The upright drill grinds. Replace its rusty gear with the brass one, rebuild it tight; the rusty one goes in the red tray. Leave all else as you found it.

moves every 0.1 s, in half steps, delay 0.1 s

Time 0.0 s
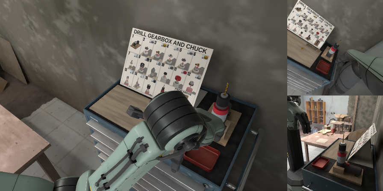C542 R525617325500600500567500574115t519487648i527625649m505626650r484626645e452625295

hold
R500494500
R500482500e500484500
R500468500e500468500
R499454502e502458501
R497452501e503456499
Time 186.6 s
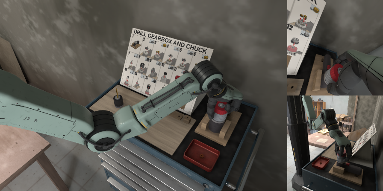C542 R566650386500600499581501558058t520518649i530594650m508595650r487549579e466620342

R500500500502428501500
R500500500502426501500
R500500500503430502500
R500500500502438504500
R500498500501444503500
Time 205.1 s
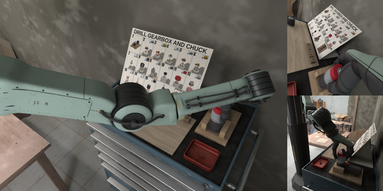C542 R566651386500600500497500600049t520521648i531589650m508589650r487549578e487594340

R500498500t502533492r500500496
R500498500500508500500i498484497m499483495r500500497
R500498500500520500500t503531493i499485497r500500497
R500498500500532500500t502528494i499486498m500485496r500500497
R500498500500544500500t502526495i499488498m500486497r500501497
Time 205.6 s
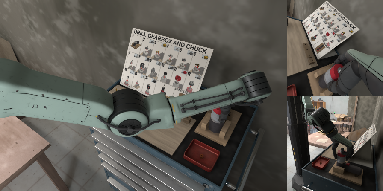C542 R566651386500600500512500599047t519522648i531588650m507589650r487549573e483601339

R500498500500552500500t502523496i498490498m500488497r500501497
R500500500500558500500t502520496i498491498m500489497r500501497
R500500500500566500500t502518497i499492499m500490497r500501497
R500500500500572500500t502516497
R500500500500572500500m500491497r499502498
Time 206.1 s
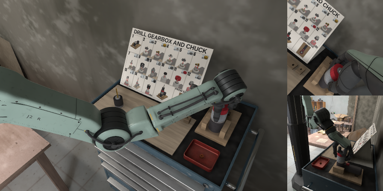C542 R566651386499600500565500576048t520522649i531589650m508589650r487550568e470617340

R499500502498570499500t501516497
R499500502498570499500t501517497
R499500502498570499500t501518497m500490497
R499500502498570499500t502519496
R500500500498570499500i498491498
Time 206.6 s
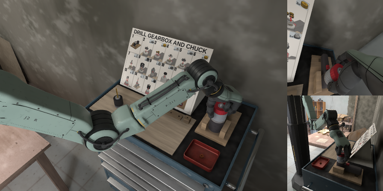C542 R566651386500600501598500518048t519522649i531589650m508589650r486552567e461623347

R500500500500572500500
R500498500499574502500t502520496m500489497
R499498502497574501500t502522496i499490498m500488497
R499498502497574501500t502523496i499489498
R499498502497574501500
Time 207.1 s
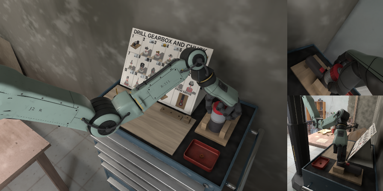C542 R566651386500600501587500450048t519522648i531588650m508589650r486552567e464616358

R499498502499570502500
R500498500499560502500
R500498500499554502500t503521496i498491498m500489497
R499498502499548502500t502510499i499496500m500495499
R499498502499540502500t501500500i501500500m500500501
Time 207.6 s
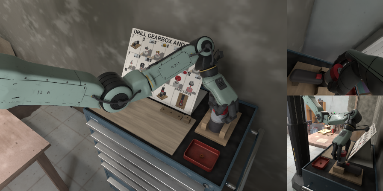C542 R566651386501600500546500411048t519522649i531589650m508589650r486552567e474599367

R497498501499524502500t500499500i500501500m500501500
hold
Rt500499500i499501500m500500499
R498500499t500499500i500501500m500501500
R500500500500490500500t500496500i500504500m500504500
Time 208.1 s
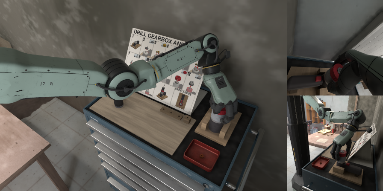C542 R566651386500600500536500407053t519520649i531591650m508592650r486552567e477594369

R500500500500476500500
R498502499500462500500t500498500r500499501
R498500499500450500500t501500500m500500499r500498506
R498500499500444500500t501501500r501497508
R500500500500438500500r501497508
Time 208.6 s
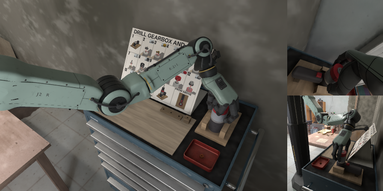C542 R566651386500600500569500428058t519517649i531594650m508595650r486550572e468609363

R500502500500430500500r500499506
R500502500503424499500r500500505
R501500498503426499500r500500503
R501500498500426500500
R500500500500428500500
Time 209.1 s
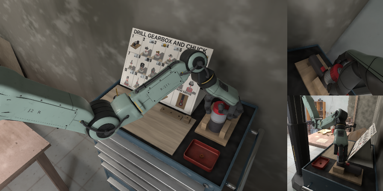C542 R566651386500600499599500489058t519518649i531594650m508594650r487548579e461621351

R500500500503428499500
R500502500503428502500
R500500500502430501500
R501498498503430499500
R500502500503430502500
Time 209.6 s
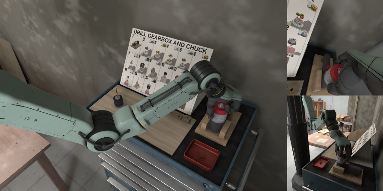C542 R566651386501600499584500555058t519518649i531594650m508595650r487548579e465621343

R500500500503430502500
R502498501502428501500
R500500500501428503500
R500500500501434503500
R500498500502442501500
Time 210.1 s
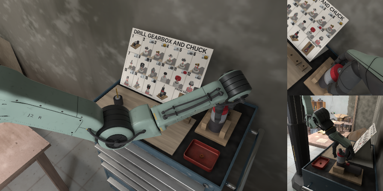C542 R566651386501600499532500595058t519518649i531594650m508595650r487548579e478608339

R500498500502448501500t500502500i500498500m500498500
R500498500501456503500t500505500i500495500m500495500
R500498500501466503500i500495500
R498498499500482500500t499500500i500495500m500495500
Rt499500500i500498500m500501500
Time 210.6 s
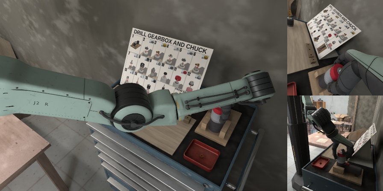C542 R566651386500600500496500600051t520520649i531590650m508591650r487548579e488593340

Rt500514498i499493499m500494499r500500499
Rt502528494i499487497m499488496r500500496
R500500500500504500500t503537490i498483496m499483495
R500500500500516500500t503535491r500500496
R500498500500530500500t503536490i498482496m500482495r500500497
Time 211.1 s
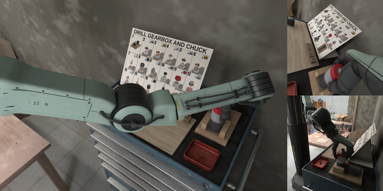C542 R566651386500600500501500600047t520523648i531588650m508589649r487548575e486596339

R500498500500542500500r500500497
R500498500500548500500t503535490m500483495r500501497
R500500500500552500500t503532491i498483496m500484495r500501497
R500500500500560500500t503531493i498484497m500485496r500501497
R499500502500566500500t503529493i498485497r500501497
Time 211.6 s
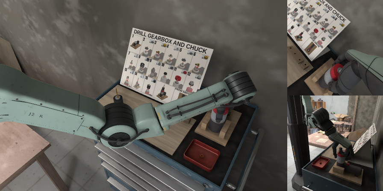C542 R566651386500600500547500588047t519523648i531588650m508589650r487549571e474613339

R499500502500570500500t503528493m499486496
R500500500498572499500t504527494i498486497r500501498
R500500500498570499500t503525495i498487498m499487497r500502499
R500500500500570500500
R500500500500572500500
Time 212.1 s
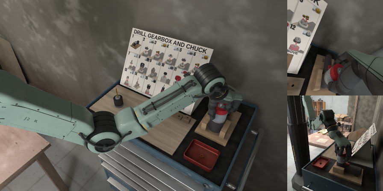C542 R566651386500600501592500539047t519522649i531588650m508589650r487552568e463622344

R500500500497572501500t503524495m500488497
R499500502497570501500
R499500502498570499500
R499500502497572501500
R500500500499574502500
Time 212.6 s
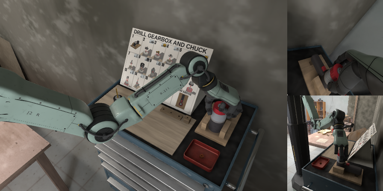C542 R566651386500600501596500472047t520522649i531588650m508589650r487552568e462620354

R500500500499574502500
R499500502499574502500
R497500501497566501500
R498500499499556502500t506523495i498489497
R498500499501552503500m500489497
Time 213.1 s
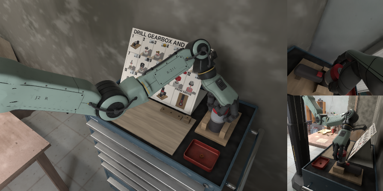C542 R566651386501600500560500420047t515522648i532587650m508589650r487552568e470606365

R497500498499546502500t509522496
R497500498499538502500t510524495m500488496
R497498498500524500500t512525495i497488498m499487496
R496498500t515525495
Rt517525495
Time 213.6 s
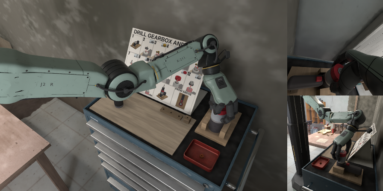C542 R566651386501600500537499407046t511523648i533587650m509590650r487552568e476594369

R497498498501504503500t518525495
Rt519524495
hold
Rt514520497i497490498m499489497
Rt505508499i499496499m500496499
Rt498500500i500501500m500501500
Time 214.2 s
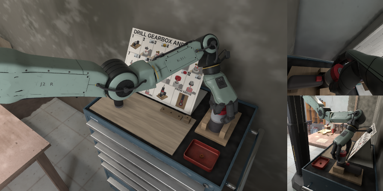C542 R566651386500600500538500407047t514522648i533587650m509590650r487552568e476594369

Rt499500500
Rt499500500m500501500
Rt500500499i499500500
Rt500498500i500502500m500503500
Rt502494500i499507500m500506500r500499503
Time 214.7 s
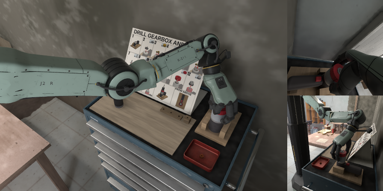C542 R566651386500600500536500407052t512520648i533590650m509592650r487552568e477593369

Rt505491501i498512500m499508500r500497507
Rt505493501i498509500r500497508
Rt504497501i499504500r500498507
Rt502500500r500499505
Rt502501500i500499500
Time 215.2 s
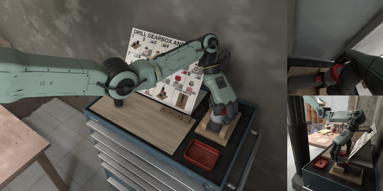C542 R566651386500600500536500407069t518512649i531600650m508600650r487548578e477593369

Rr500500502
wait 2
R500490500500496500500
R500478500500492500500
R500462500500486500500
R497448501500478500500
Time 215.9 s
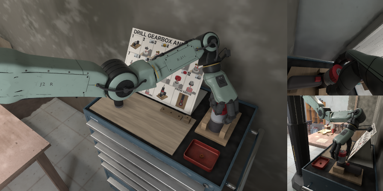C542 R566648386500600500540500408068t519513649i531600650m508600650r487548579e476596368

R493436503500470500500
R485436505500466500500t500501500i500499500m500498500
R468452511500466500500t500504500i500495500m500495500
R449474518500464500500
R434494528500464500500t500501500i500500499m500499500
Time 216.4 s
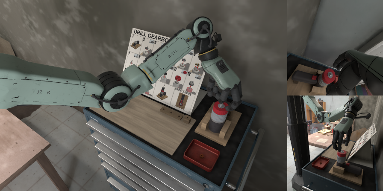C542 R561633388500600500565500424063t519515649i531597650m508597650r487548579e467608366

R424506533499464502500t500508499i500497499m500496499r500500499
R419510533499464502500t500501500i500499500m500499500r500500501
R418510532499464502500t500502500m500498500r500500501
R418512532499464502500t500498500m500501500r500500501
R419512533501464503500
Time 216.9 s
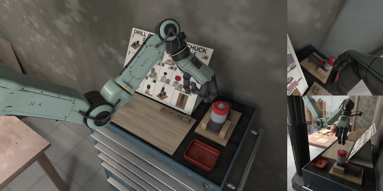C542 R540634396501600500587499451057t519518649i531595650m508594650r487548580e451624363

R419512533501464503500
R419512533501464503500
R419512533500464500500
R419510533500464500500
R419510533501464503500
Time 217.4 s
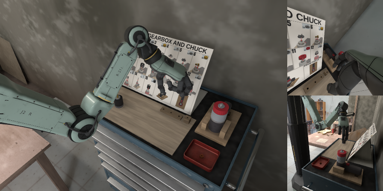C542 R518637405501600500599499484058t519518649i531595650m508595650r487548580e436634359

R419510533501464503500
R419512533501466503500
R419512533501464503500
R419510533501464503500
R419510533501464503500
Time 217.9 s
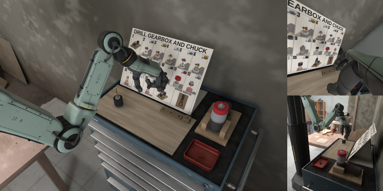C542 R495639414501600500598499518058t519518649i531595650m508595650r487548580e424639354

R419510533501464503500
R419510533499464502500
R420510531499464502500
R423510531501466503500
R432508527502470501500
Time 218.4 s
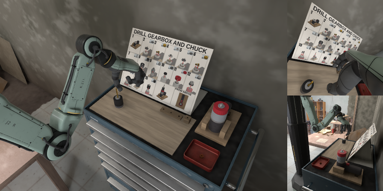C542 R473641422501600499587500550058t519518649i531595650m508595650r487548580e415643349

R446508524502476501500
R465506516501484503500
R479504508501490503500
R490502505
hold
